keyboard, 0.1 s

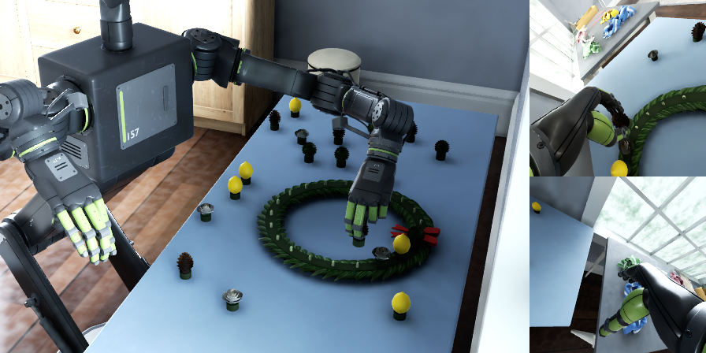R -267 699 1029, 0 100 0, 78 0 -63, 96, tips 15 -12 123, 21 106 124, 4 106 125, -13 107 122, -28 104 102. L 200 875 1330, 0 100 0, 42 1 91, 25, tips 15 -27 124, 24 -67 125, 6 -68 125, -10 -42 56, -22 -42 51. Base. Camera 1775, 1 50 87, 100 -2 0

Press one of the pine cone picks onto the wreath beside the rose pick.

L> a1 f1 x15
